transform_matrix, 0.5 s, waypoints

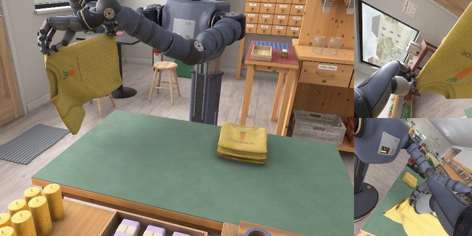R 416 -153 378, -8 21 -97, -36 90 23, 0, tips 17 47 121, 18 60 126, 4 54 125, -13 49 122, -27 52 110. L 775 -10 377, 57 -14 -81, -34 86 -39, 0, tips 17 -48 121, 22 -61 127, 4 -50 123, -13 -50 122, -28 -52 110. Base. Camera 1229 832 583, -72 -55 -43, -62 78 3
right matrix: -0.928 -0.363 -0.084 0.416 -0.373 0.903 0.214 -0.153 -0.002 0.230 -0.973 0.378; gripper: 0.000; thumb: 0.017 0.047 0.121; index: 0.018 0.060 0.126; middle: 0.004 0.054 0.125; ring: -0.013 0.049 0.122; little: -0.027 0.052 0.110
left matrix: -0.752 -0.338 0.566 0.775 -0.493 0.858 -0.143 -0.010 -0.438 -0.387 -0.812 0.377; gripper: 0.000; thumb: 0.017 -0.048 0.121; index: 0.022 -0.061 0.127; middle: 0.004 -0.050 0.123; ring: -0.013 -0.050 0.122; little: -0.028 -0.052 0.110
base: 0.000 0.000 0.000

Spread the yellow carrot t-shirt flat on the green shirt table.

right matrix: -0.928 -0.361 -0.088 0.437 -0.372 0.900 0.227 -0.205 -0.003 0.243 -0.970 0.377; thumb: 0.020 0.072 0.106; index: 0.020 0.036 0.116; middle: 0.005 0.046 0.121; little: -0.028 0.052 0.110
left matrix: -0.730 -0.333 0.596 0.795 -0.522 0.835 -0.172 -0.062 -0.441 -0.437 -0.784 0.376; thumb: 0.020 -0.072 0.107; index: 0.020 -0.036 0.116; middle: 0.005 -0.044 0.120
